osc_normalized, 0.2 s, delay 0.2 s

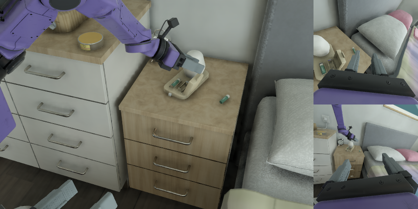R 447 -21 305, 28 96 -7, 89 -23 38, 94. L 498 563 205, 75 41 -51, 55 -82 15, 36. Camera 661 -268 765, -26 72 -65, 95 33 -1

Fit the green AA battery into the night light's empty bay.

[0.000, 0.000, 0.000, 0.000, 0.000, 0.000, -1.00, 0.116, 0.071, -0.143, -0.132, 0.086, 0.143, 0.23]
